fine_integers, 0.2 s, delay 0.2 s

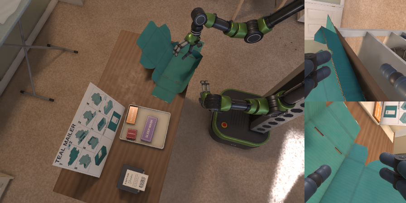R 650 37 153, 41 69 -60, 58 32 75, 65, tips 0 -42 145, 12 41 147, -12 40 146. L 471 170 67, 24 -83 -50, -14 48 -86, 66, tips 0 42 145, 12 -40 147, -12 -41 147. Base. Camera 602 766 1197, 11 -36 -93, -96 -27 -1
65004,3710,15319,11642,24776,13602,6504,0,-4165,14534,1152,4058,14661,-1152,4039,14638,47063,16971,6661,-3694,25817,-14841,6575,0,4231,14536,1151,-4033,14696,-1151,-4076,14672,0,0,0

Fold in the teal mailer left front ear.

59152,4428,5084,6154,26524,4635,6583,0,-4207,14535,1152,4104,14663,-1151,4088,14639,47052,16969,6677,-3689,25815,-14838,6569,0,4138,14534,1152,-4065,14698,-1151,-4088,14677,7,8,1
